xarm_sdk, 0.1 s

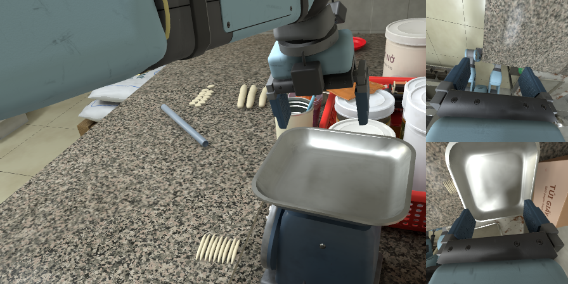R 572 -802 338, 15 -15 -98, -1 -99 15, 94. L 586 -70 353, 0 0 -100, 0 -100 0, 94. Camera 77 -869 601, 77 37 -52, 36 -93 -12
right.set_servo_cartesian([572.1, -802.3, 337.8, 171.5, -8.5, 0.6])
right.set_gripper_position(850)
left.set_servo_cartesian([585.7, -69.5, 352.5, 180.0, 0.0, 0.1])
left.set_gripper_position(850)

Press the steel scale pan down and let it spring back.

right.set_servo_cartesian([571.2, -801.9, 343.6, 171.5, -8.3, 0.6])
left.set_servo_cartesian([585.8, -69.6, 352.2, 180.0, 0.0, 0.1])
